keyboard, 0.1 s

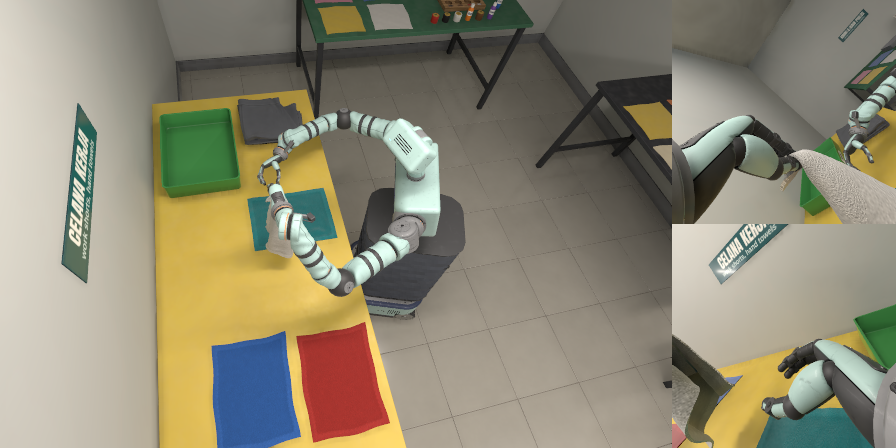R -144 1319 935, 18 28 -94, -98 0 -19, 39, tips 12 14 104, 18 65 105, 3 65 105. L -102 1062 706, -24 83 51, 34 56 -75, 0, tips 15 -32 105, 19 -45 106, 3 -40 104. Base. Camera 1532, 8 87 49, 100 -9 0

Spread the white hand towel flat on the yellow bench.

R> d3 f1 s8 k1 q1 z2 L> d4 s1 e2
